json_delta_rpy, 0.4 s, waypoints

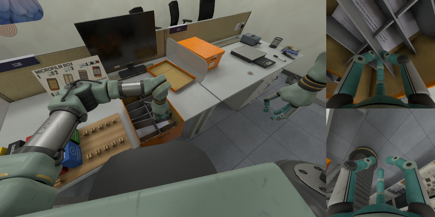R 291 -545 230, -2 1 -100, -86 -50 1, 28, tips 0 -22 147, 19 11 147, -19 11 147. L 441 -59 101, 4 0 -100, 99 14 4, 0, tips 0 9 147, 5 -5 146, -6 -5 146. Base. Head -10 52. Camera 99 -16 624, 60 -10 -79, -17 -98 0

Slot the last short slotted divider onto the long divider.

{"right": {"position": {"x": 0.0, "y": 0.0, "z": -0.1}, "thumb": {"thumb_x": 0.0, "thumb_y": 0.6, "thumb_z": 0.0}, "index": {"index_x": 0.1, "index_y": 0.1, "index_z": 0.0}, "middle": {"middle_x": -0.3, "middle_y": 0.2, "middle_z": 0.1}}, "left": {"position": {"x": 6.9, "y": 1.2, "z": -20.3}, "rotation": {"roll": 0.1, "pitch": 0.1, "yaw": 9.5}, "grip": 0.06, "thumb": {"thumb_x": -1.0, "thumb_y": -17.9, "thumb_z": -10.9}, "index": {"index_x": -17.8, "index_y": 12.8, "index_z": -13.1}, "middle": {"middle_x": 16.2, "middle_y": 13.0, "middle_z": -12.2}}}
